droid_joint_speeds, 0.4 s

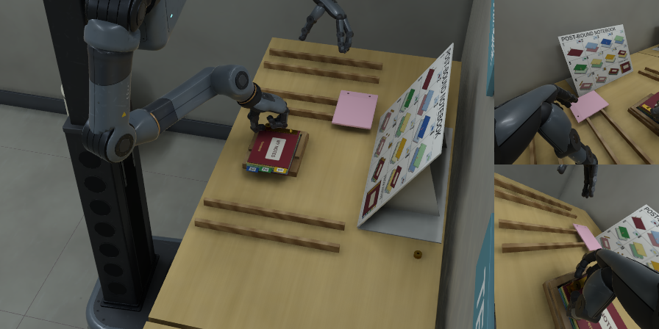R joints -9 19 -63 108 -21 -56 38, 327 49 45, 0 0 -100, 86 51 0, 13, tips 17 26 108, 26 67 109, 6 44 74, -13 40 67. L joints -17 67 -8 118 85 -43 6, 435 299 158, -17 -45 -88, -96 27 5, 96, tips 17 12 122, 29 -105 124, 6 -107 125, -18 -107 121. Torso joints 850. Base. Camera 552 -1443 1288, -14 73 -67, 98 17 -2

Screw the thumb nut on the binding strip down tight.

[0.42, 0.35, -0.14, 0.14, 0.81, 0.18, -0.68, 0.86, 0.000, 0.000, 0.000, 0.000, 0.000, 0.000, 0.000, 0.000, 0.000, 0.000, 0.000, 0.000, 0.01, 0.00, -0.01, 0.00, -0.01, 0.00, 0.01, 0.00, 0.000, 0.000, 0.000, 0.000, 0.000, 0.000, 0.000, 0.000, 0.000, 0.000, 0.000, 0.000, 0.000, 0.000, 0.000, 0.000]
